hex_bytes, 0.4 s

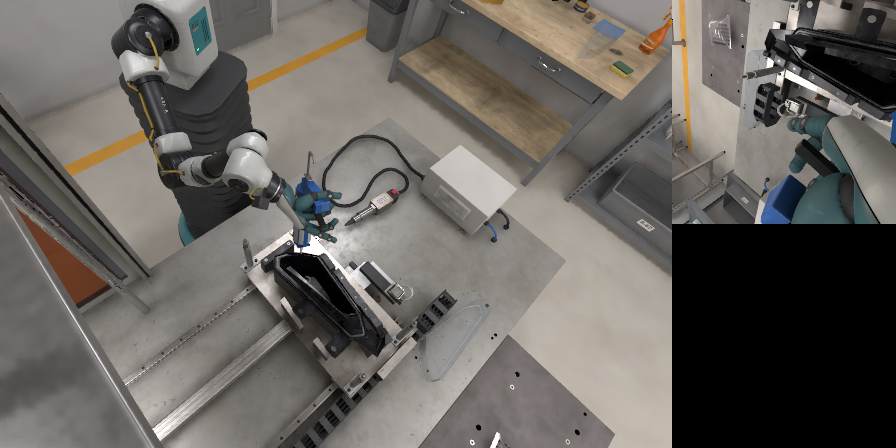R 78 702 446, 98 3 20, 6 89 -45, 76, tips 15 10 125, 28 122 117, 6 82 122, -12 50 115, -31 63 110. Base. Camera 1182, 10 86 50, 99 -11 0

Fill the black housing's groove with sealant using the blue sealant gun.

7DF8568F87CF7798785C38008008008008008008008008008008027F4800800800800800800
